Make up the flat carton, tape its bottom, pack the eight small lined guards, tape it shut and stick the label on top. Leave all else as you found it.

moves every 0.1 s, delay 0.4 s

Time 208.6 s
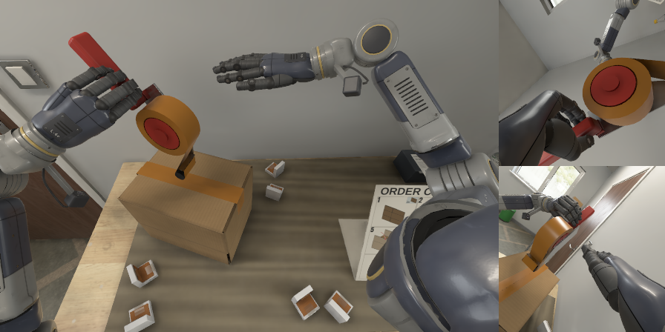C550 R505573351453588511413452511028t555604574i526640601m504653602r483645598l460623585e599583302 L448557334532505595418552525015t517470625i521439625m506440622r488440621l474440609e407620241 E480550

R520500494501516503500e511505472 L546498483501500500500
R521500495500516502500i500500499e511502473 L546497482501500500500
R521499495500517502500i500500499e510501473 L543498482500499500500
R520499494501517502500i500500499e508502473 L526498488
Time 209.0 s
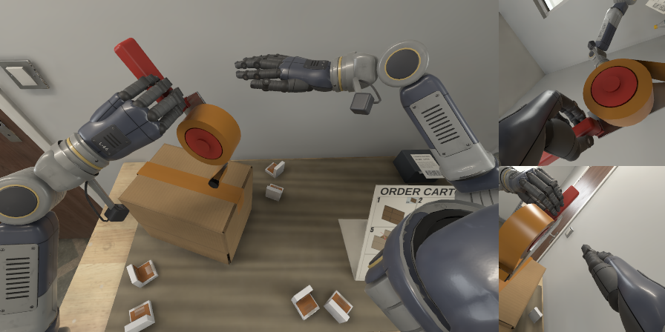C550 R513573350455586524421449533027t555604574i526639602m504653602r483645598l460623585e606585290 L468557328531505595417551524015t516470625i521439625m506440622r487440620l474440609e411623240 E480550

R519499494501517502500i501503496e506502475
R518499494501516502500 L498499499
R516499495500515502500e501508483
R510499496500510501500e499507492
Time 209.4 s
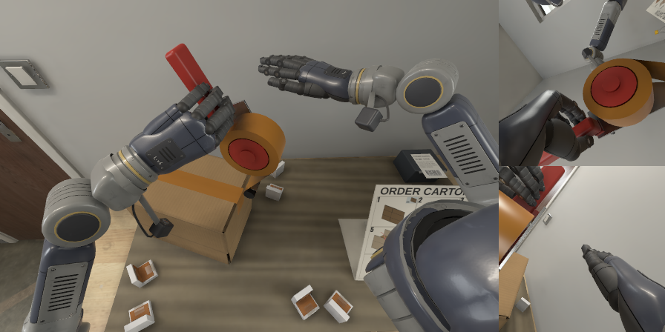C550 R521573349458584534432446550028t555604574i526641600m504653602r483645598l460623585e611587277 L486556322530505595417550524015t516470625i521439625m506440622r487440620l473439609e416624245 E480550

Ri500503496
hold
hold
hold
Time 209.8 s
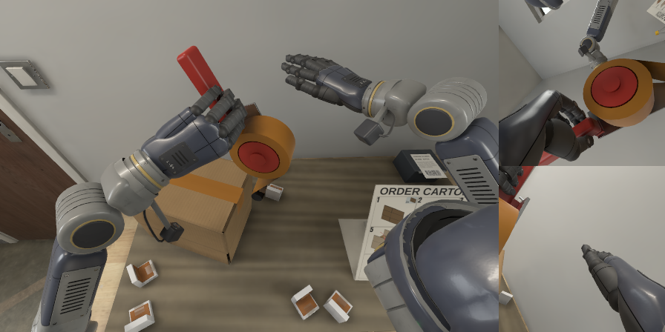C550 R531572348466582546451443566028t555604574i527640601m504653602r483645598l460623585e613589267 L490556320530505595416550524015t516470625i521439625m506440622r487440620l473439609e418624246 E480550

hold
R498499498 L498498497
R498499499 L498498496m499516491r501509496l500501500
R498499499
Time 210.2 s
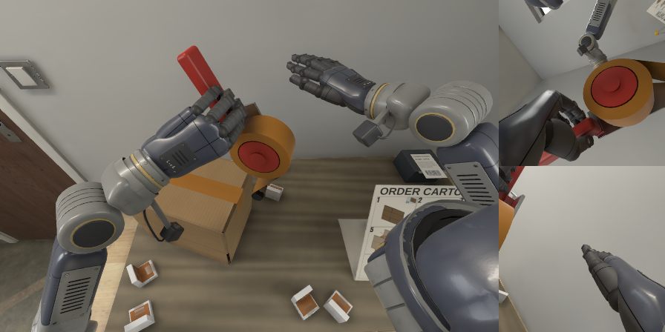C550 R532573347467582547453443567028t555604574i526640601m504653602r483645598l460623585e613590266 L490556320530505595416549524015t516470625i521439625m506440622r487440620l473439609e417624246 E480550

L499499498
hold
hold
L499498498
R499494498e500495500 L499494498e499494501
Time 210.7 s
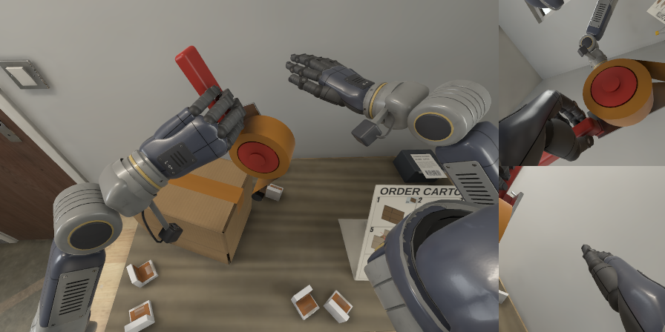C550 R532572348467582547453443567028t555604574i526641601m504653602r483645598l460623585e613589267 L490556320530505595416549524015t516470625i521439625m505440622r487440620l473440609e417624245 E480550

R499487498e500488500 L499486498e499487501
R499480498i500499500e500481501 L499479498e500481502
R500474498i500503496e501476503 L500474498e499477505
R500473498e501475503 L499473498e499476506
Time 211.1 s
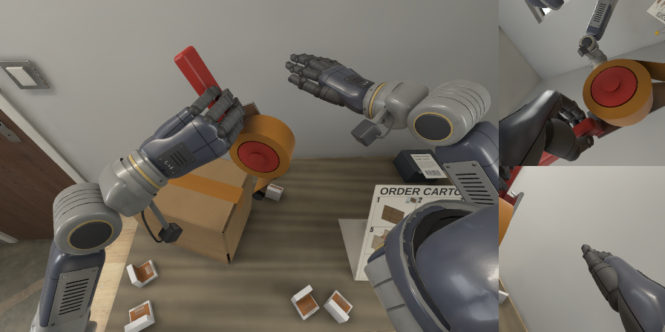C550 R532572348467582547453443567028t555604574i526641601m504653602r483645598l460623585e613589267 L490556320530505595416549524015t516470625i521439625m505440622r487440620l473440609e417624245 E480550

R499477498e500478502 L499477498e500479502
R499480498e500481501 L499480498e501480500
R499481498e499481500 L499480498e501481500
R499481498e499482500 L499480498e501481499
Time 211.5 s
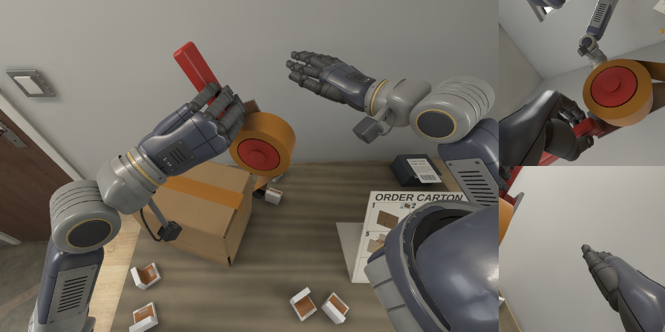C550 R532571348468582547453443567027t555604574i526639602m504653602r483645598l460623585e613589268 L490554320530505595416549524015t516470625i521439625m505440622r487440620l473440609e417625247 E480550

R499480498i500499500e499481500 L500480498e501480499
R499479498i501503496e500479501 L500478498e500479500
R499479498e500479500 L499478498e500480500
R499483498e499483499 L499483498e502483496
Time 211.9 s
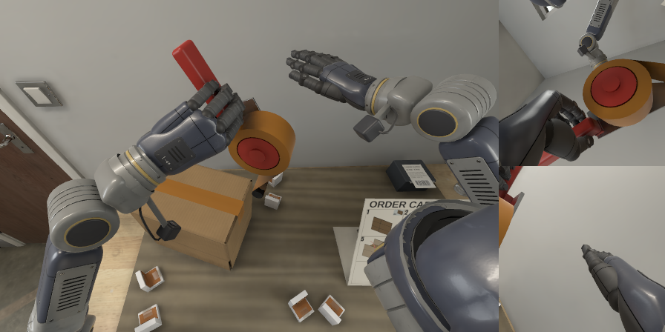C550 R532571348467582547453443567028t555604574i526641601m504653602r483645598l460623585e613589268 L490554320530505595416549524015t516470625i521439625m505440622r487440620l473440609e416624247 E480550

R500490498e498490497 L499490498e503489493
R500496498i500503496 Le502496495
Ri500499500
Ri500503496
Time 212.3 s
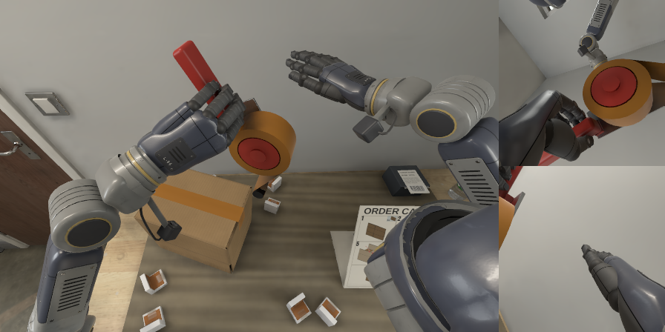C550 R532571348467582547453443567028t555604574i527640601m504653602r483645598l460623585e613589268 L490554320530505595416549524015t516470625i521439625m505440622r487440620l473440609e416624247 E480550

L499498498
hold
Le490495501
Ri500499500 Le473485503
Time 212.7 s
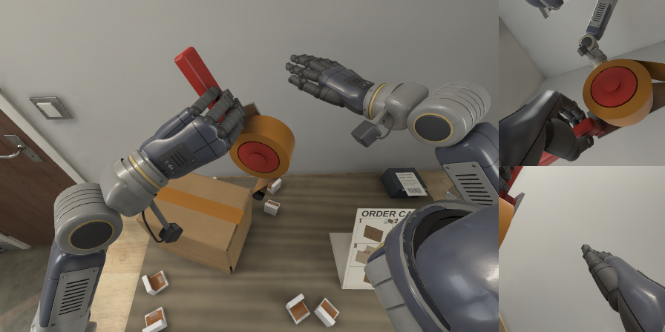C550 R532573348467582547453443567027t555604574i526640601m504653602r483645598l460623585e613590267 L490556320530505595416550524015t516470625i521439625m505440622r487440620l473440609e417624245 E480550

Ri500503496 Le462477504
Le461472504
Le464470504
Le469470504
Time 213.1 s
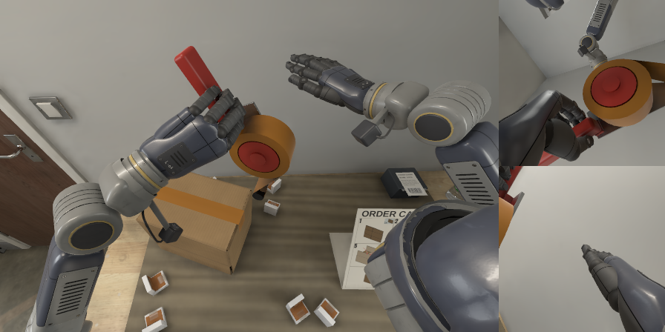C550 R532573347467582547453443567028t555604574i526641600m504653602r483645598l460623585e612589267 L490556320530505595416549524015t516470625i521439625m505440622r487440620l473440609e415623245 E480550

Ri500499500 Le475472503
Ri501502497 Lt500456477m500515493l499501500e480475503
Ri501503496 Le483478502
Le486480502
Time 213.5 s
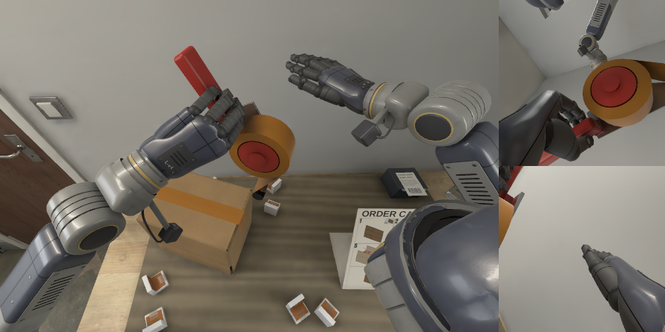C550 R532572348467582547453443567028t555604574i526641600m504653602r483645598l460623585e613589267 L490556320530505595416549523015t516470625i521439625m505440622r487440620l473440609e400612247 E480550

Le488482502
Le490484502
Ri500503496 Le492485502
Le492485501
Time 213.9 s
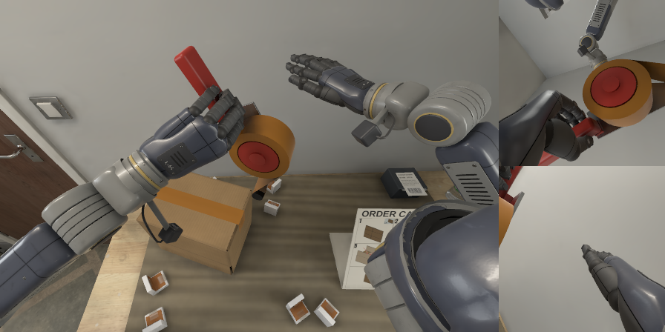C550 R532573347467582547453443567027t555604574i527640601m504653602r483645598l460623585e613589267 L490556320530505595416549524015t515470625i521439625m504440622r487440620l472440609e390601248 E480550

Le493485501
Le493487501
Lt500456477r502509496l501501500e494486502
Le494484502
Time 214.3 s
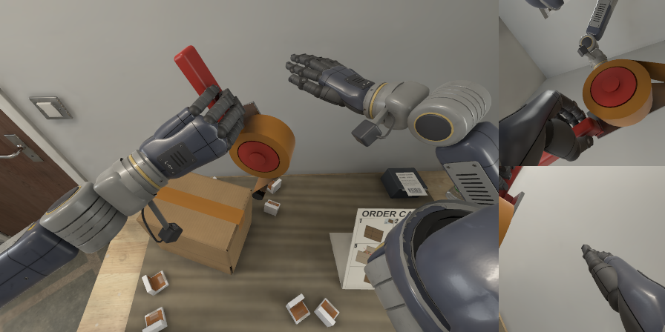C550 R532572347467582547453443567028t555604574i526640601m504653602r483645598l460623585e613589267 L490556320530505595416549524015t515470625i521439625m503440622r487440620l472440609e385593249 E480550

Le494483501
L499499498500500500500e495483501
Le496485501
L500499498
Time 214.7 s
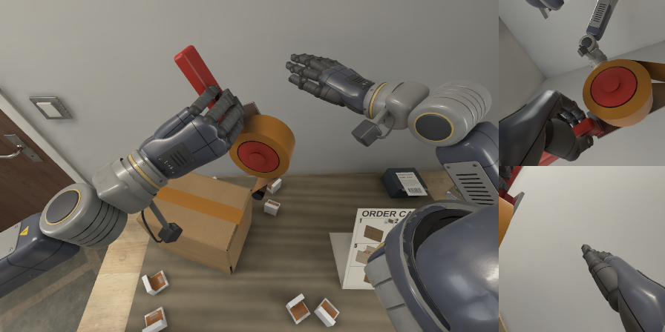C550 R532572347467582547453443567028t555604574i526640601m504653602r483645598l460623585e613589267 L490556320530505595416549524015t515470625i521439625m503440622r488440620l473440609e382586250 E480550

hold
hold
hold
B499496493
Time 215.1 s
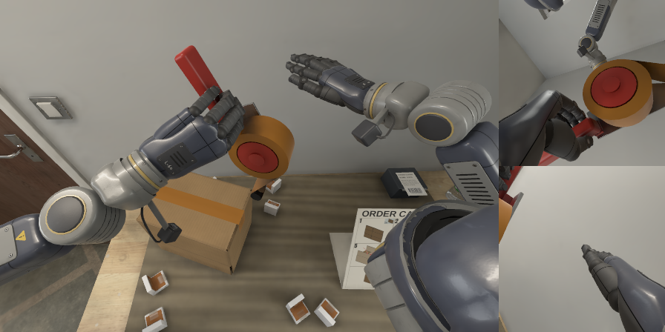C550 R532572347467582547453443567028t555604574i526640601m504653602r483645598l460623585e613589267 L490556320530505595416549524015t515470625i521439625m503440622r488440620l473440609e380578250 E480550

B497486478
B495474461
B493466448
B491462442
B492463444
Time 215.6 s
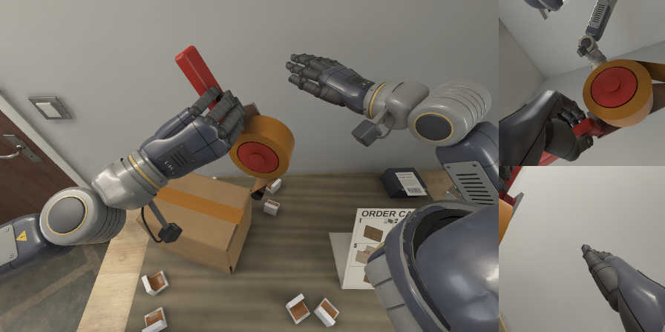C550 R532572347468582547452443567028t555604574i526640601m504653602r483645598l460623585e614589267 L490556320530505595416549524015t515470625i521439625m503440622r488440620l473440609e381577251 E480550

B494470455
B496481471
B498492487
B500491486
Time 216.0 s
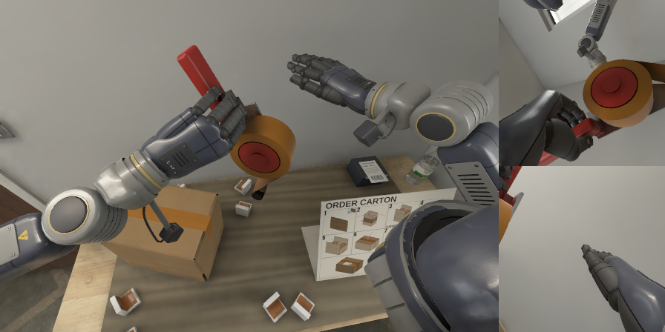C551 R533573347468582547453443567028t555604574i526640601m504653602r483645598l460623585e614589266 L491556320530505595416549524015t515470625i521439625m503440622r488440620l473440609e381577251 E480550

B501481471
Lr500508496 B501469453
B501462443
B501460442
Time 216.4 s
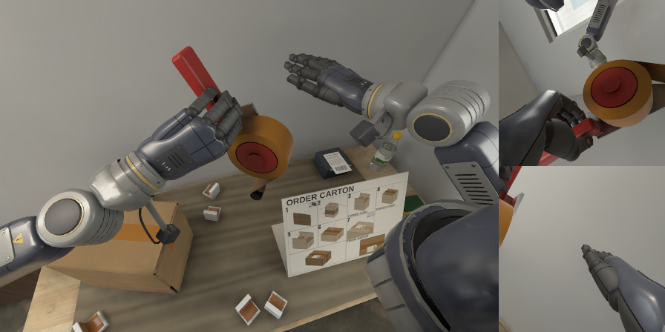C551 R530572347467582547453443567028t555604574i526641601m504653602r483645598l460623585e610589267 L488556319529505595416548524015t515470625i521439625m503440622r488440620l473440609e376578249 E480550

B501464449
B501474462
Ri500499500 B500487480
Ri500503496 B501494489
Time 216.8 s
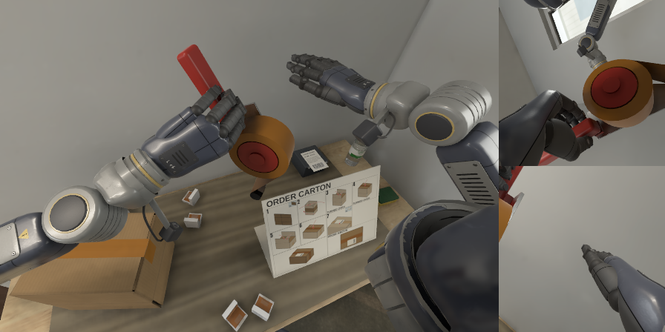C550 R533572348468582547452443567028t555604574i526641601m504653602r483645598l460623585e616590267 L491556320530505595416549524015t514470625i521440625m503440622r487440620l473440609e384577252 E480550

B504488480
L500500501500501499500 B507476461
B509466447
B511461442
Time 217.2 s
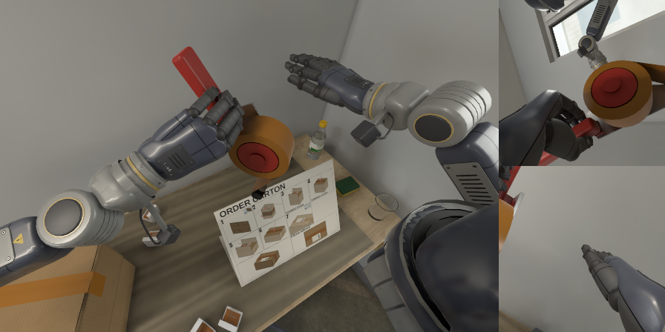C551 R530573346467582546453443567027t555604574i526640602m504653602r483645598l460623585e609589266 L488556319530505595416548524015t515470625i521439625m503440622r487440619l473440609e376578248 E480550

B510462445
Ri500499500 B508470455
Ri501503496 Lt502456477r501507497 B505482472
L486496488
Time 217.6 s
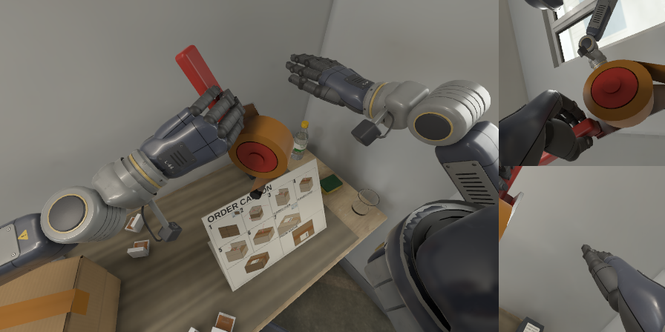C550 R533572348469582547452443567028t555604574i526641601m504653602r483645598l460623585e617590269 L491556321530504595417550525015t514470625i521440625m503440622r487440619l473440609e385578253 E480550

hold
hold
hold
Ri500499500
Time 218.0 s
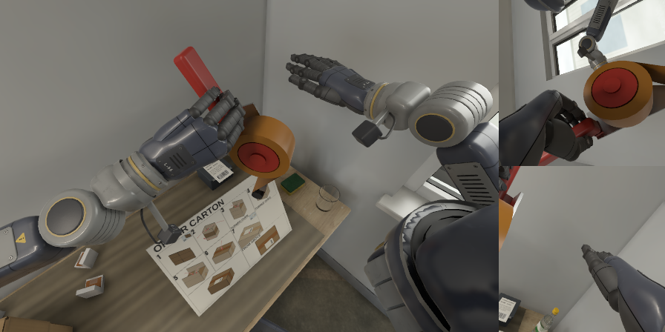C551 R531573346466582546453443567027t555604574i526639602m504653602r483645598l460623585e609589264 L489556318530505595416548524015t515470625i521439625m503440622r487440619l473440609e376578247 E480550

Ri500503496
hold
hold
hold
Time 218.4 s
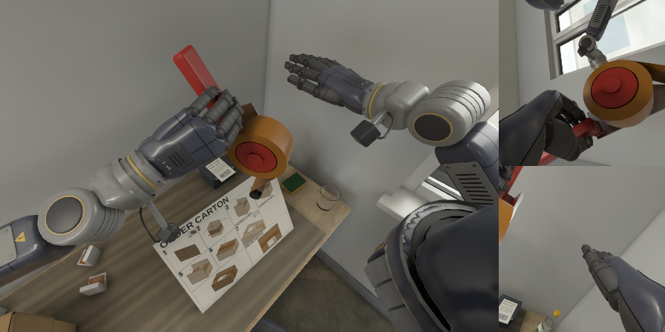C550 R532572348468582547452443567028t555604574i527641600m504653602r483645598l460623585e615589268 L490556320530504595417549524015t514470625i521439625m503440622r487440619l473440609e382579251 E480550

Ri500499500
Ri500503496 L500499499
R502500500 Le497489502
Le496482502
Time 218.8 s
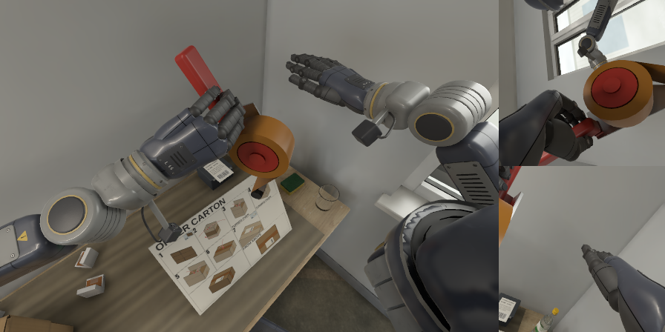C551 R532573347467582547453443567028t555604574i526641600m504653602r483645598l460623585e612589266 L490556320530505595416549524015t514470625i521439625m503440622r487440619l473440609e379578250 E480550

Ri501503496 Le497480502
Ri500499500 Le497477502
Ri501503496 Le497473502
Le499468503
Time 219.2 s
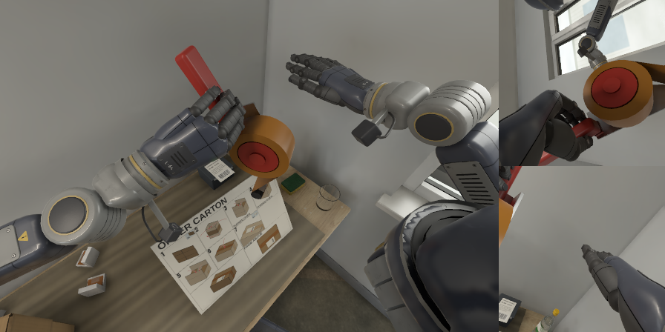C550 R532572348468582547453443567028t555604574i526640601m504653602r483645598l460623585e613589267 L490556320530504595416549524015t514470625i521439625m503440622r487440619l473440609e380576251 E480550

Le500464503
Ri500503496 Le501474502
hold
Ri500499500
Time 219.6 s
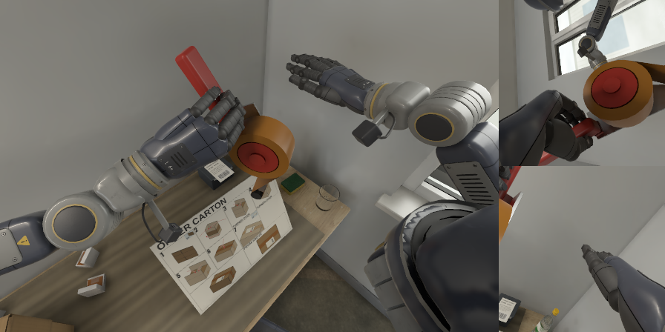C550 R532573347467582547453443567027t555604574i526639602m504653602r483645598l460623585e613589267 L490556320530504595416549524015t514470625i521439625m503440622r487440619l473440609e378566251 E480550

Ri500503496
hold
L498500499
L487506510500500500500
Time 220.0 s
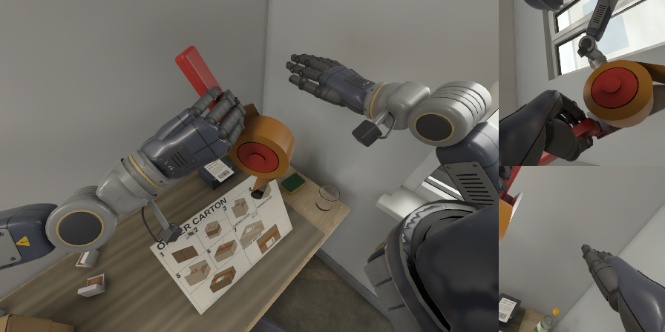C550 R532572347467582547453443567028t555604574i526641600m504653602r483645598l460623585e613589267 L490556320530505595416549524015t514470625i521439625m503440622r487440619l473440609e379555252 E480550

L474512522501499501500e493547481
Ri500499500 L467515527500498501500e493539479
Ri501503496 L468516525500498501500e496508487
L470516523500498502500t503456477m502516492r500506497l499502499
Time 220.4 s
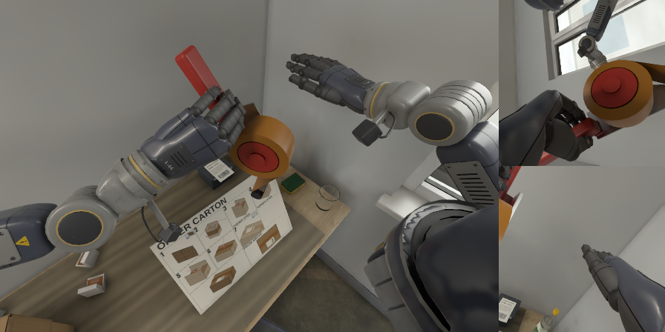C550 R532572348467582547453443567028t555604574i526641601m504653602r483645598l460623585e613589267 L490556320530504595416549524015t514470625i521439625m503440622r487440619l473440609e379555252 E480550

L471516524500499502500
Ri500503496 L470518526500499501500
Ri500499500 L471521525500498501500m498514493r501506498
Ri500503496 L472524523500498502500
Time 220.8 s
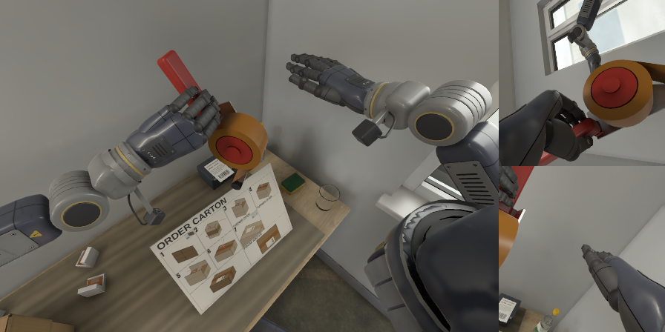C550 R532572348467582547453443567027t555604574i526639602m504653602r483645598l460623585e613589267 L479562329529504596415547523015t514470625i521439625m503440622r487440619l473440609e376568245 E480550

L475527521500498502500
L478530518500498502500m501516493l500502500
L482532514500498501500e502519509
Ri500499500 L486535511501498501500e503524507
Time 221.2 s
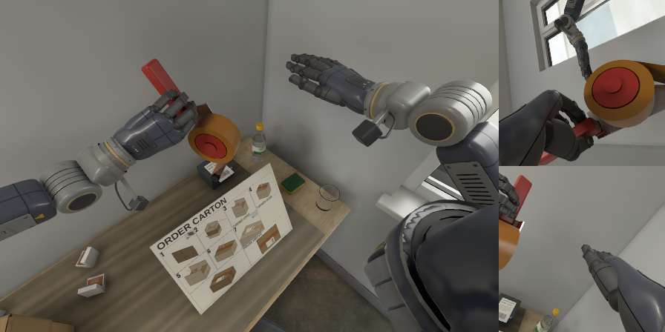C550 R532572347467582547453443567028t555604574i526641601m504653602r483645598l460623585e613589267 L466570341527505596413544522015t515470625i521440625m507440622r487440619l473440609e376556246 E480550

Ri500503497 L489539508501498501500e505525509
L492542506500499502500m498515493l500501499e506526508
L494545504500499502500e507528507
Ri500500499 L496547502500498501500
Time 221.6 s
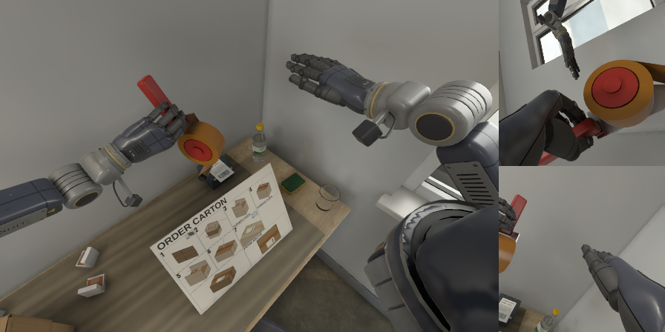C550 R532572347468582547453443567028t555604574i526641600m504653602r483645598l460623585e613589267 L455585351524505597411541520015t515470625i521439625m506440622r487439619l473440609e378559250 E480550

Ri500500499 L498548501500498501500m500516492l500502500
Ri500500499 L498547500500498501500
Ri501503496 L498548500500499501500
L499548500500499502500
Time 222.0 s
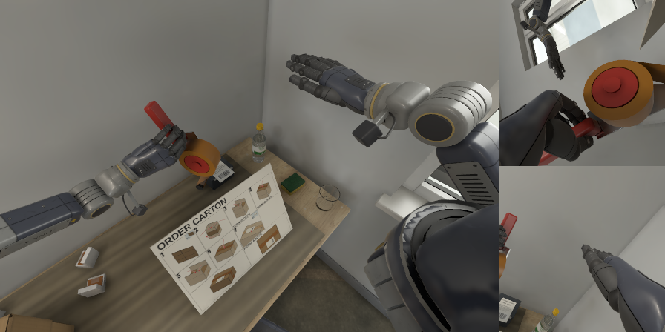C550 R532572347468582547453443567029t555604574i526642599m504653602r483645598l460623585e613590266 L451601354522505597409538519015t515470625i521439625m505440622r487439619l473440609e380571253 E480550

L499548501500498502500
L498540501500498501500
Ri500503496 L499521499
hold
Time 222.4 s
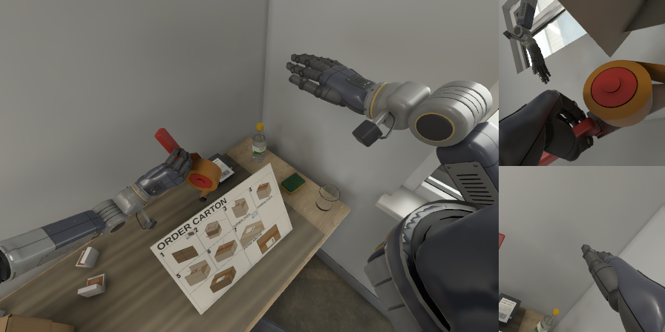C550 R532572347467582547453443567027t555604574i526640601m504653602r483645598l460623585e613589267 L450626356520505598408536517015t515470625i521439625m504440622r487440619l473440609e385583257 E480550

hold
hold
hold
hold
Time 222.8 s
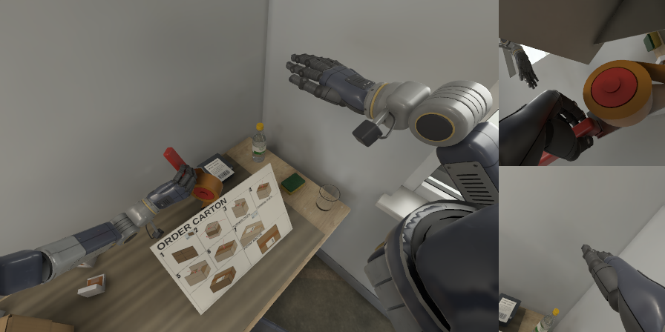C551 R532572347468582547453443567028t555604574i527640601m504653602r483645598l460623585e613589266 L449643356518505598407533515015t515470625i521439625m503440622r487440619l473440609e392593259 E480550

L501498500
hold
hold
hold
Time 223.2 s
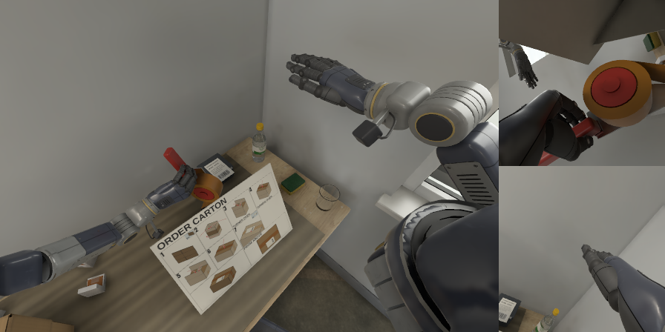C550 R532572347467582547453443567028t555604574i526640601m504653602r483645598l460623585e613589267 L449643356517505598407533515015t515470625i521439625m503440622r487440619l473441609e392593259 E480550

L500508498
L500517499
L501521499
L500520499
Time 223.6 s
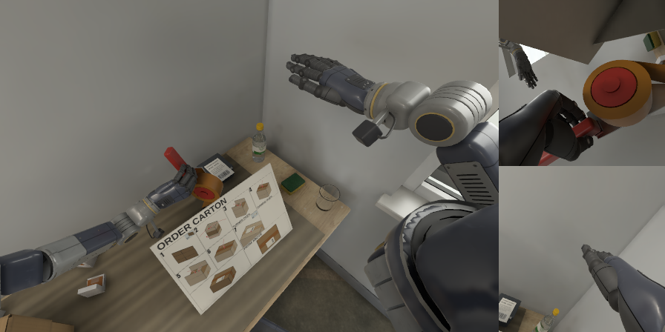C550 R532572347467582547453443567028t555604574i526641601m504653602r483645598l460623585e613589266 L449642356517505598407533515015t515470625i521439625m503440622r487440619l473441609e392593260 E480550

L497517499499498498500
L494513500497496496500
Ri500499500 L489508502495494494500
Ri500503496 L485504503493492492500
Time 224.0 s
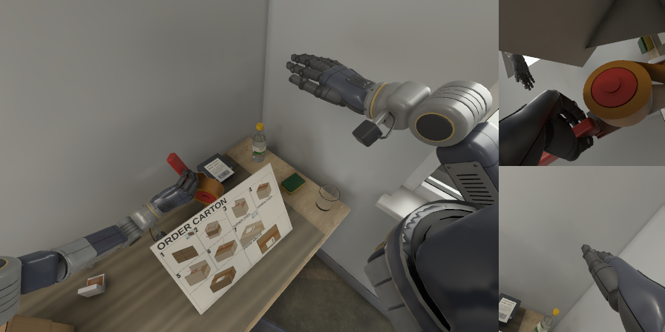C550 R532572347467582547453443567028t555604574i526641601m504653602r483645598l460623585e613589267 L450650357518505598407533515015t515470625i521439625m503440622r487440619l473441609e396597261 E480550

L483503503492490492500
L484503503492490491500e496506489
L484503503492491491500e497506490
L484503502492491491500t501457477i500516494m502516491r500504498l501501500
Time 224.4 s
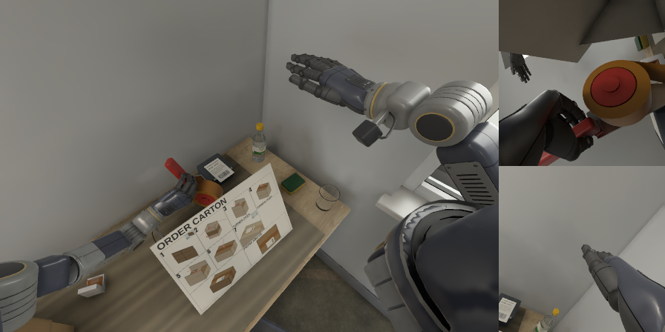C550 R532572347467582547453443567027t555604574i526639603m504653602r483645598l460623585e613589267 L446656358511509599408540507015t515470625i520439625m503440622r487440619l473441609e400602261 E480550

L485503501492490492500
Ri500499500 L485504501492490492500
Ri501503496 L485506500492491491500i499515494m498515493r501504499
L484506499492491491500
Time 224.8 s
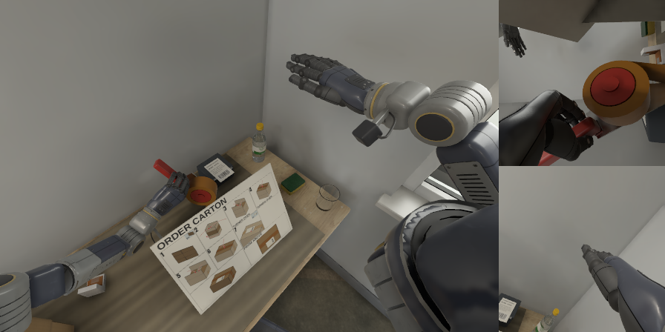C550 R532572347467582547453443567028t555604574i526641601m504653602r483645598l460623585e613589267 L438658360499521598415551488015t515470625i520439625m504440622r487440619l473441609e398604257 E480550

L485506499493490492500
L485506498493490492500
L486506497492491492500
Ri500499500 L486507497492491492500
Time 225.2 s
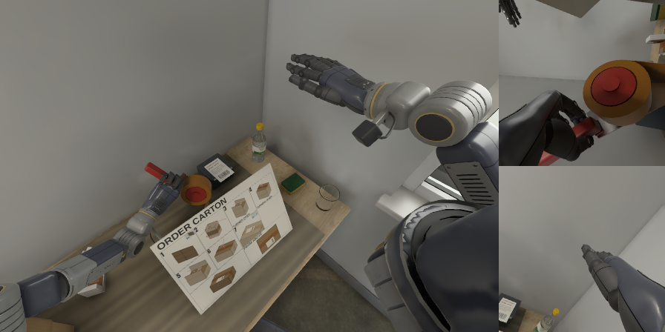C550 R532572347467582547453443567027t555604574i526640602m504653602r483645598l460623585e613589267 L431661361489534593425559469015t516470625i521439625m506440622r487440619l474441609e396605253 E480550

Ri500503496 L487507496493490491500
L488508495493490491500t500457477m500516492
L488508495492491491500
L488508494492491491500
